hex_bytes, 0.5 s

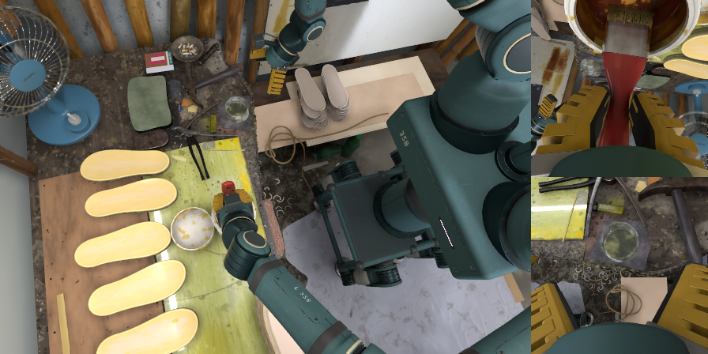R 39 736 539, -52 82 -23, -40 0 92, 87. L -34 697 170, -20 69 69, -96 -2 -27, 21. Camera 885, 7 95 31, 100 -7 0

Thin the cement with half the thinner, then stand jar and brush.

80080080080080080001289C7FF92F800800800D88
